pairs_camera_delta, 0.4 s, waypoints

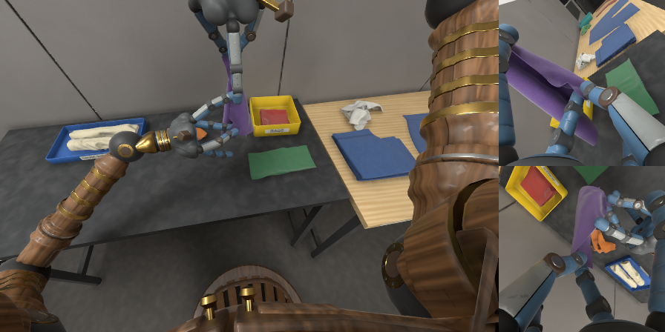R -43 -255 441, -6 28 96, -99 14 -10, 0, tips 0 -3 178, 115 0 177, -12 5 181, -115 0 177. L -57 -112 595, 92 -22 33, 37 75 -54, 0, tips 0 10 183, 116 0 177, -1 -8 183, -116 0 177. Base. Head -10 54. Camera 648, 0 -58 -81

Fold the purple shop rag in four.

R: position x=+0 y=+0 z=+0 thumb thumb_x=+0 thumb_y=+12 thumb_z=-7 index index_x=+0 index_y=+0 index_z=+0 middle middle_x=+12 middle_y=-24 middle_z=-13 ring ring_x=+0 ring_y=+0 ring_z=+0 | L: thumb thumb_x=+0 thumb_y=-19 thumb_z=-11 index index_x=+0 index_y=+0 index_z=+0 middle middle_x=+1 middle_y=+25 middle_z=-13 ring ring_x=+0 ring_y=+0 ring_z=+0 | base forward=+0 left=+0 turn_left=+0.0
